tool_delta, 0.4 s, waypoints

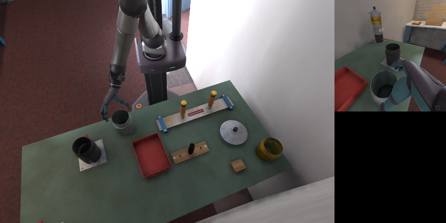R -270 844 500, 35 79 -50, -81 0 -58, 96, tips 15 -18 120, 21 112 121, 4 112 122, -13 113 119, -28 110 98. Base. Camera 987, -1 86 52, 100 2 0

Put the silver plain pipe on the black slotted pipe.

R500499531500500500500t500500500i500500500r500500500l500500500
